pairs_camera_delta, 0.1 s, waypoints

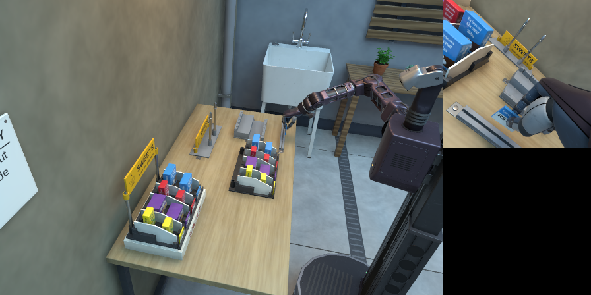R 329 -104 1647, -16 80 58, -96 -25 8, 0, tips 13 32 104, 14 44 105, 6 37 57, -8 33 52, -17 32 48. Base. Camera 965, 4 -81 -58

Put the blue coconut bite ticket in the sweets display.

position x=-12 y=+45 z=-51 rotation rx=+0.9 ry=+0.8 rz=-0.8 thumb thumb_x=+1 thumb_y=+7 thumb_z=-2 index index_x=+1 index_y=-7 index_z=-3 middle middle_x=+0 middle_y=+0 middle_z=+0 ring ring_x=+0 ring_y=+0 ring_z=+0 little little_x=+0 little_y=+0 little_z=+0 | base forward=+0 left=-1 turn_left=+0.0
